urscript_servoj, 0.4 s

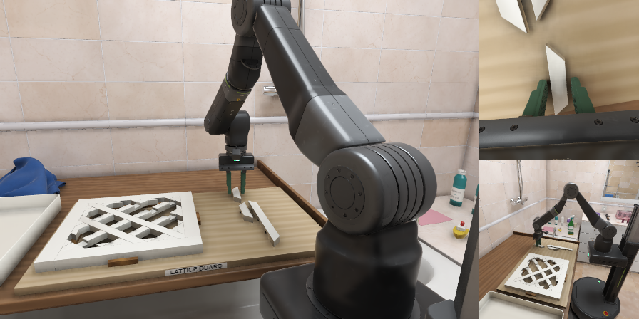R joints -8 56 74 0 50 -159, 638 18 843, 0 0 -100, 22 98 0, 32. Torso joints 473. Base. Camera -267 312 1201, 92 -31 -26, -32 -95 1
servoj([-0.1440, 0.9747, 1.2911, -0.0017, 0.8741, -2.7764])
rq_move(180)
set_torso([0.473])
set_base([0.000, 0.000, 0.0000])

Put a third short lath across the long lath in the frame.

rq_move(254)
